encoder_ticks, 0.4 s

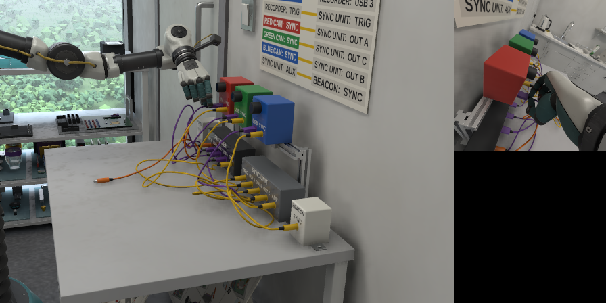R joints 69 10 32 -46 -90 101, 644 -483 159, 18 -27 -94, -32 -92 21, 0, tips 14 41 108, 18 56 110, 7 45 63, -10 43 56, -22 42 51. Torso joints 292. Base. Camera -38 -1670 494, 50 80 -31, 85 -52 3
2832,2164,2411,1520,1022,3196,0,14,41,108,18,56,110,7,45,63,-10,43,56,-22,42,51,292,0,0,2048

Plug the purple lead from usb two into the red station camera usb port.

2884,2160,2311,1510,1059,3232,0,22,66,86,25,28,86,7,44,63,-10,43,55,-21,41,52,292,0,0,2048
